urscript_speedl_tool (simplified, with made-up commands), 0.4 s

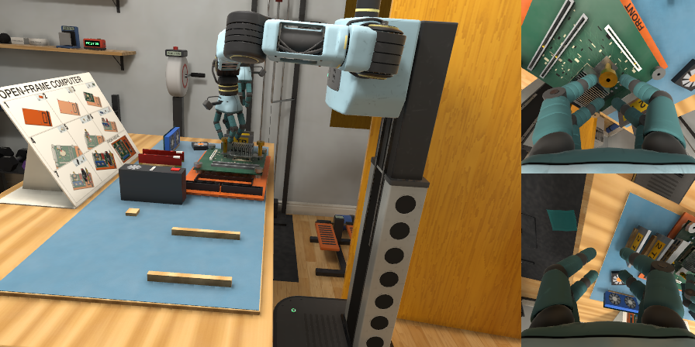R -61 228 1355, 0 100 -1, 31 -1 -95, 30, tips 19 -23 131, 19 23 131, -19 23 131, -19 -23 131. L -79 294 1113, 6 100 6, -67 0 74, 28, tips 19 22 131, 19 -22 131, -19 -13 128, -19 13 128. Base. Camera 396, 2 35 94, 100 -6 0

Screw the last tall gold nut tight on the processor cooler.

right: speedl(in_tool([0.000, 0.000, 0.000, 0.00, 0.00, 0.00]), a=5)
right: rq_move(186)
right: set_thumb([0.000, 0.000, 0.000])
right: set_index([0.000, 0.000, 0.000])
right: set_middle([0.000, 0.000, 0.000])
right: set_ring([0.000, 0.000, 0.000])
left: speedl(in_tool([0.003, 0.013, 0.003, -0.06, 0.00, -0.70]), a=5)
left: rq_move(191)
left: set_thumb([0.000, 0.000, 0.000])
left: set_index([0.000, 0.000, 0.000])
left: set_middle([0.000, -0.010, 0.002])
left: set_ring([0.000, 0.009, 0.002])
set_base([0.000, 0.000, 0.000])
